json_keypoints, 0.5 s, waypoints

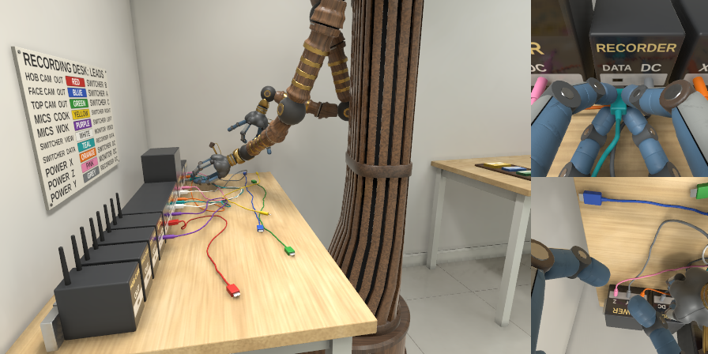R 469 -355 189, 43 0 -90, 45 87 22, 33, tips 0 -26 163, 146 0 157, 0 26 163, -145 0 158. L 702 -132 60, 90 19 -39, 42 -63 65, 16, tips 0 17 179, 17 0 179, 0 -18 179, -18 0 179. Base. Camera 255 1334 436, 7 -97 -25, -100 -6 -3
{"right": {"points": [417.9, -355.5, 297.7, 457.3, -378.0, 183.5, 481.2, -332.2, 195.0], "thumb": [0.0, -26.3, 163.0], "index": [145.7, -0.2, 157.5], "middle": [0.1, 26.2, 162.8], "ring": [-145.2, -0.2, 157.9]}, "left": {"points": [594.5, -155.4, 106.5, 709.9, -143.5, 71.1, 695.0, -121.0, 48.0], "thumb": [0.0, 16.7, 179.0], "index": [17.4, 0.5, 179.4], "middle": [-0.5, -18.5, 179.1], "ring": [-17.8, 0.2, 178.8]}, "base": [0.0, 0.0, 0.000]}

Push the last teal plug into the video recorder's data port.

{"right": {"points": [417.8, -355.6, 297.8, 457.1, -378.3, 183.5, 481.2, -332.1, 195.1], "thumb": [0.0, -26.4, 163.0], "index": [145.3, -0.2, 157.9], "middle": [0.1, 26.7, 162.8], "ring": [-144.8, -0.2, 158.1]}, "left": {"points": [599.7, -154.7, 98.9, 713.2, -136.8, 62.7, 704.8, -123.5, 48.9], "thumb": [0.0, 12.7, 177.0], "index": [11.4, 0.3, 176.4], "middle": [-0.3, -12.6, 176.2], "ring": [-12.6, 0.2, 176.6]}}
